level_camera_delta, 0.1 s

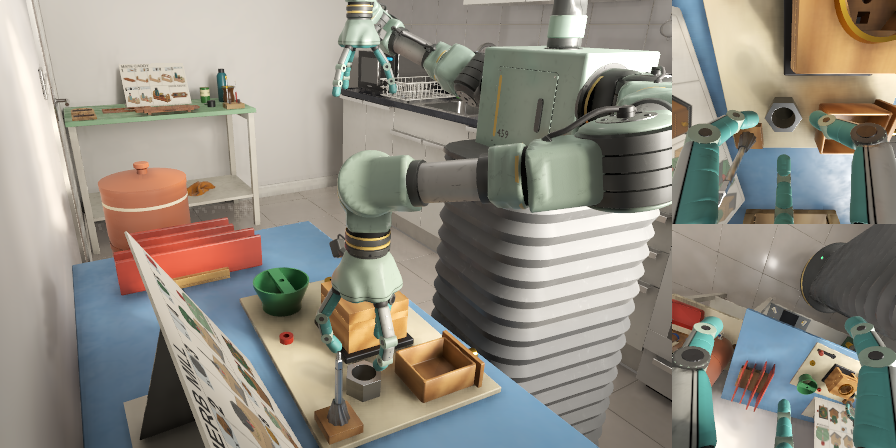R 53 136 1198, 0 100 0, 36 0 -93, 142, tips 0 -82 147, 71 41 147, -71 41 147. L 43 424 586, 0 100 0, 57 0 82, 66, tips 0 41 147, 35 -21 147, -35 -20 147. Base. Camera 513, 0 38 93, 100 0 0

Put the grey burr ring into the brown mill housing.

R500500500500500500500 L500507500500501500501t500500500i500500500m500500500 B500500500
